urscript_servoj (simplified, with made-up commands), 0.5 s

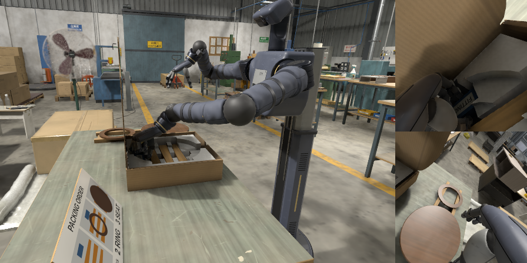R joints 70 63 -44 133 68 -99 58, 447 -248 266, 0 0 -100, 100 0 0, 96, tips 15 -12 123, 21 106 124, 4 106 125, -13 107 122, -28 104 102. L joints 73 33 -93 92 26 -71 77, 646 160 38, 17 16 -97, -98 -8 -18, 21, tips 15 -22 124, 15 -72 126, 6 -45 63, -10 -43 56, -22 -42 51. Torso joints 680. Base. Camera 598 1066 428, -18 -94 -30, -98 18 3
right: servoj([1.2259, 1.1026, -0.7690, 2.3175, 1.1949, -1.7366, 1.0130])
right: rq_move(0)
right: set_thumb([0.015, -0.012, 0.123])
right: set_index([0.021, 0.106, 0.124])
right: set_middle([0.004, 0.106, 0.125])
right: set_ring([-0.013, 0.107, 0.122])
right: set_little([-0.028, 0.104, 0.102])
left: servoj([1.2783, 0.5811, -1.6179, 1.6084, 0.4543, -1.2405, 1.3436])
left: rq_move(198)
left: set_thumb([0.015, -0.022, 0.124])
left: set_index([0.015, -0.072, 0.126])
left: set_middle([0.006, -0.045, 0.063])
left: set_ring([-0.010, -0.043, 0.056])
left: set_little([-0.022, -0.042, 0.051])
set_torso([0.680])
set_base([0.000, 0.000, 0.0000])

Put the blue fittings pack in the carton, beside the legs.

right: servoj([1.2261, 1.1032, -0.7683, 2.3187, 1.1959, -1.7370, 1.0136])
left: servoj([1.2914, 0.5878, -1.6079, 1.6278, 0.4651, -1.2587, 1.3357])
left: rq_move(111)
left: set_thumb([0.015, 0.001, 0.123])
left: set_index([0.015, -0.084, 0.125])
left: set_middle([0.006, -0.044, 0.068])
left: set_ring([-0.010, -0.042, 0.061])
left: set_little([-0.021, -0.040, 0.055])
